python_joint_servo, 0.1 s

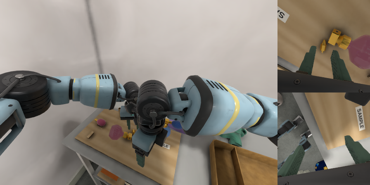R joints 118 12 -84 107 -88 95 27, 400 15 167, 0 0 -100, 92 -38 0, 84. L joints 123 20 -110 82 -81 73 -110, 559 100 70, 0 0 -100, -18 98 0, 32. Torso joints 406. Base. Camera 201 14 530, 81 13 -57, 16 -99 0
right.servo_j([2.053, 0.209, -1.475, 1.861, -1.530, 1.664, 0.476])
right.gripper.move(0.084)
left.servo_j([2.148, 0.350, -1.925, 1.437, -1.420, 1.278, -1.920])
left.gripper.move(0.032)
torso.move(0.406)
base.move(0.000, 0.000, 0.000)

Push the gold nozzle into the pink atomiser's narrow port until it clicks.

base.move(0.000, 0.000, 0.001)
